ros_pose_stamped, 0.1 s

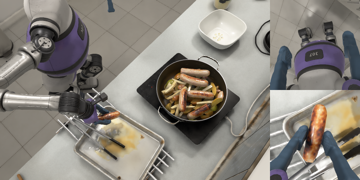R 323 -572 108, 43 8 -90, 19 -98 0, 28. L 371 -63 253, 0 0 -100, 0 -100 0, 100. Camera 489 -937 1030, -4 46 -89, 100 -5 -7
right_pose: {position: {x: 0.3234, y: -0.5717, z: 0.1078}, orientation: {x: -0.970, y: -0.095, z: -0.224, w: 0.021}}
right_gripper: {position: 0.0276}
left_pose: {position: {x: 0.3711, y: -0.0625, z: 0.2534}, orientation: {x: -1.000, y: 0.000, z: 0.000, w: 0.000}}
left_gripper: {position: 0.1000}

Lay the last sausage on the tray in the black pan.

right_pose: {position: {x: 0.3490, y: -0.5701, z: 0.1447}, orientation: {x: -0.969, y: -0.100, z: -0.225, w: 0.015}}
right_gripper: {position: 0.0214}
left_pose: {position: {x: 0.3713, y: -0.0625, z: 0.2534}, orientation: {x: -1.000, y: 0.000, z: 0.000, w: 0.000}}
